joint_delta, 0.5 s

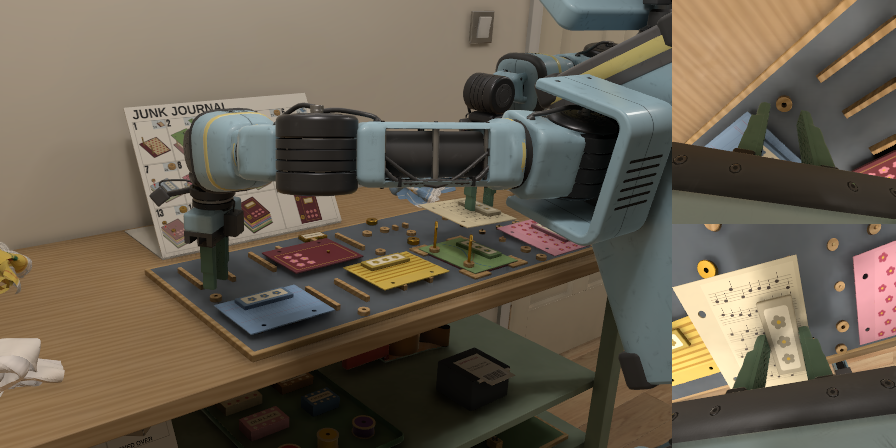R joints 127 11 -96 102 97 -84 -83, 428 16 112, 0 -1 -100, -12 -99 1, 33. L joints 129 73 -111 83 -85 79 -134, 497 543 54, 0 0 -100, 60 -80 0, 31. Torso joints 377. Base. Camera -486 1040 514, 76 -57 -32, -59 -81 3

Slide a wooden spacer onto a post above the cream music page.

R491493500521488502464496
